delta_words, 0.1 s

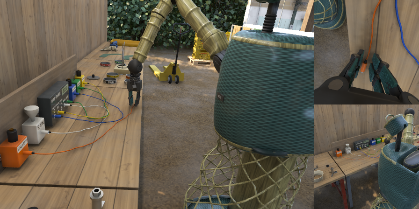R -98 543 1379, 2 100 5, -97 1 23, 25. Base. Camera 575, 3 37 93, 100 -9 0

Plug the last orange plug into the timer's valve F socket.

R down 9 away 1 tipaway 0 B500500500
